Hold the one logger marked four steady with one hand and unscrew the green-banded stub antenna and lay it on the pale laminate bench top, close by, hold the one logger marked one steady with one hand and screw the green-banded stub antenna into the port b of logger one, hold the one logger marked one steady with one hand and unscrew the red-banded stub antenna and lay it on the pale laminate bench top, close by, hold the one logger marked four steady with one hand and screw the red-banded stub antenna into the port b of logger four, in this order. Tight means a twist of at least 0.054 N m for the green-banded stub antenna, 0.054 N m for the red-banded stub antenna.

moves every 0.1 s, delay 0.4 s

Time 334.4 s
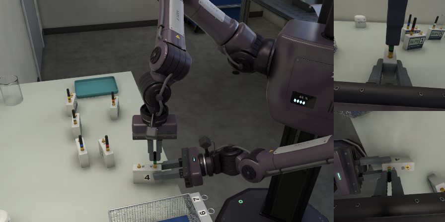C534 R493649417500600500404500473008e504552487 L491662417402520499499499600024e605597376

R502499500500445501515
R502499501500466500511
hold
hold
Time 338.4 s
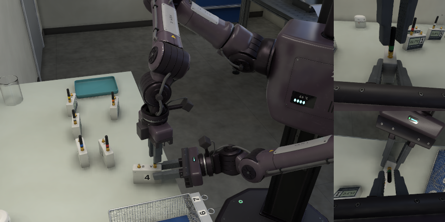C534 R493649417499600500544500410016e498561489 L491662417402520499499500600024e605597376

R501499501500475500500
R501499501500450500500
R501499501500442500500
R502499500500442501500
R502499500500442501500
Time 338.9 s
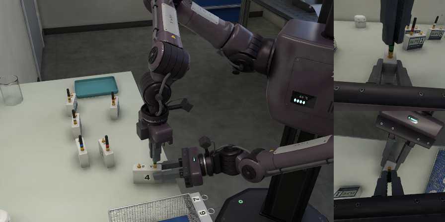C534 R493649417499600500545500410008e498561489 L491662417402520499499499600024e605597376

R501499500501441500500
R501499501501441500500
R501499501500441501500
R502499501500441501500e505493496
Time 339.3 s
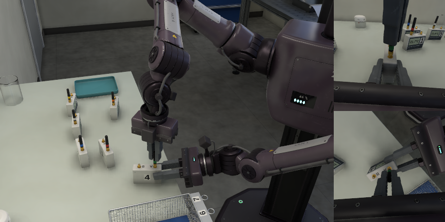C534 R493649417499600499598500482008e501556489 L491662417402520499499500600024e605597376

R502499501500442501500
R501499500501442500500e499501497
R501499500501441500500
R501499501500441500500e500500497
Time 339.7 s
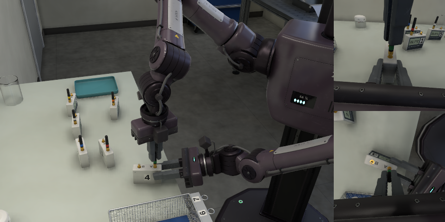C534 R493649417500600500575500567008e504552487 L491662417402520499499499600024e605597376

R502499501500442501500e499501499
R502499501500442501500e499501498
R501499501500441500500e499501498
R501499501500441500500e499501498
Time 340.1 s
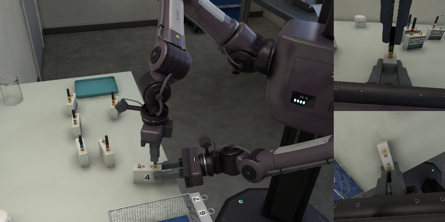C534 R492649417500600500494500600008e504551487 L491662417402520499499499600024e605597376

R501499501500442500500e499501497
R502499501500442501500e499501497
R501499501500441501500e499501498
R501499501500441500500e501499497
